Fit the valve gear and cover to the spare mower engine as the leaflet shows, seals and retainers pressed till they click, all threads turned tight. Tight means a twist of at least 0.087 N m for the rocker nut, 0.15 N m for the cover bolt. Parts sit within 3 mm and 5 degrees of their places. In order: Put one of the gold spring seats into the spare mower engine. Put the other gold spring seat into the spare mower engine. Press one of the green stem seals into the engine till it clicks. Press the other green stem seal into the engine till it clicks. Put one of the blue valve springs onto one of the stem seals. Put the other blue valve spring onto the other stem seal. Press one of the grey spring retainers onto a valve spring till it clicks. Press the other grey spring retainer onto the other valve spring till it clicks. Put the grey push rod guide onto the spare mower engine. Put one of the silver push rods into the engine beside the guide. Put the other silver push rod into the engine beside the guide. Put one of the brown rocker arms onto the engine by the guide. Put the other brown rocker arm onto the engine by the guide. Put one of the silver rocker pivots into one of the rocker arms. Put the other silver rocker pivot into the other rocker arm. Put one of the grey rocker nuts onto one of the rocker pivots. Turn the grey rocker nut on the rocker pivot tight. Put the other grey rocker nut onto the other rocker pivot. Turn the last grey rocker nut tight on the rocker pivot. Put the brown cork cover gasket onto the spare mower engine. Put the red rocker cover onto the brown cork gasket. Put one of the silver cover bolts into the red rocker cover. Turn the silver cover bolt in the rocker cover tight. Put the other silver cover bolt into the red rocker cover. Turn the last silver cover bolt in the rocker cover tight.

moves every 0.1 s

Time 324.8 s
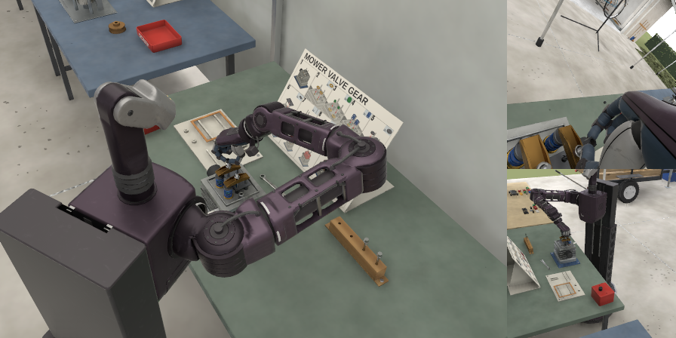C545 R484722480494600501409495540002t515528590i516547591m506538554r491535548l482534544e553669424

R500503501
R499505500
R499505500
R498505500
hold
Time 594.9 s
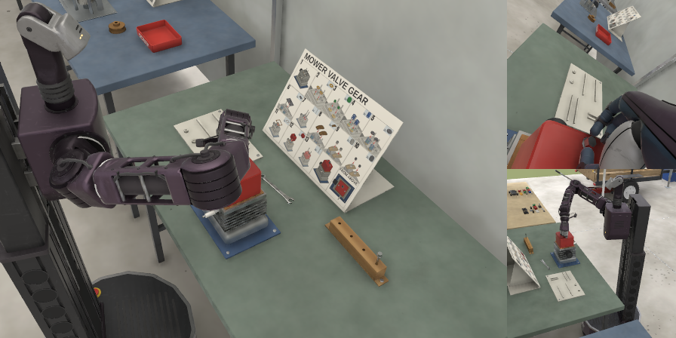C545 R482720484500600500479500598008t514525591i515554591m506537562r492534555l482533550e483654399

hold
R500500500500497500500
hold
Rt500504500i500495500
hold
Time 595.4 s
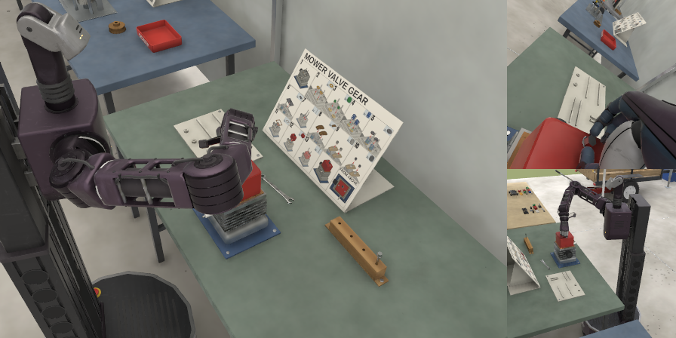C545 R483720484500600500475500597007t514526590i515553591m506537562r492534555l482533550e484656399

hold
Ri501495500
Rt500502500i501500500
Rt500498500i500499500
Rt501502498i500496497r500500499
Rt501505497i501493496m500500497r500500497l500500498
R499500501500503499500t501507496i502491495l501500498
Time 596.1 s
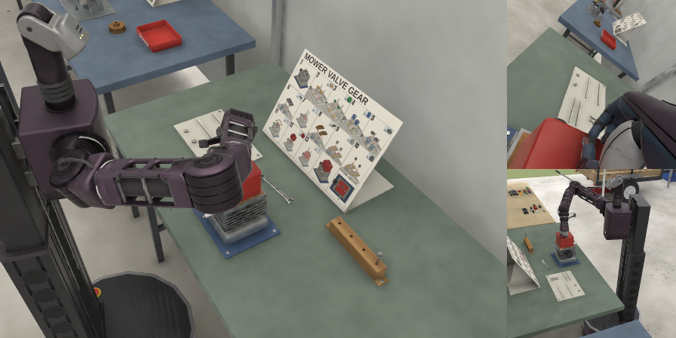C545 R483720484500600500475500597002t515529590i515550592m506537560r492534554l482533549e484656399

R499500500500512499500
R499499500500522500500t501507497i502491496m500500497r500500498l501500498e489468506
R499499500500528500500r500500498
R499500499499530500500m500500497r500500498l500500498e486464514
R498500499499530500500i500491495m500500497r500500498l500500498e495489503
